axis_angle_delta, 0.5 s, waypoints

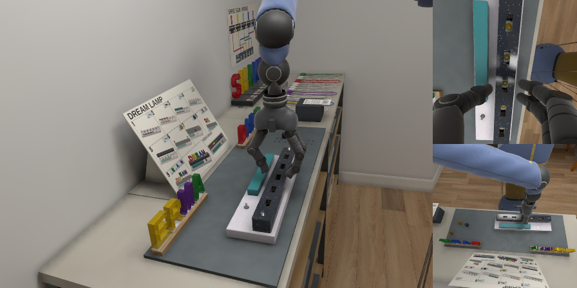R 561 19 959, -2 -1 -100, -100 -3 2, 48, tips 0 -36 176, 15 35 178, -15 35 178. Base. Camera 372 836 1392, 37 -84 -39, -92 -37 -9

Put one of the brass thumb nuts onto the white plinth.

position: 0.0 0.0 0.3; rotation: -0.41 0.89 -0.22 0.2; gripper: 4.9; thumb: 0.0 -0.1 0.0; index: 0.0 0.0 0.0; middle: 0.0 0.1 0.0
base: 0.0 0.0 0.0
